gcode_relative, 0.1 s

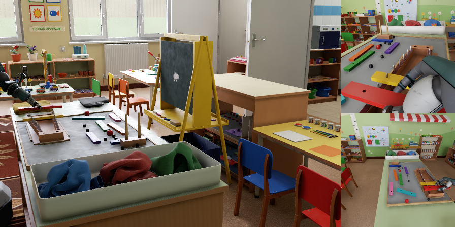R 472 461 99, -1 70 -71, 100 3 2, 15, tips 15 26 124, 15 67 125, 7 45 62. Base. Camera 2434 289 534, -88 41 -25, 42 91 0

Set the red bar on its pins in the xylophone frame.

G91 G1 X-0.1 Y-0.2 Z-4.0 A0.0 B0.0 C0.0 S0.0
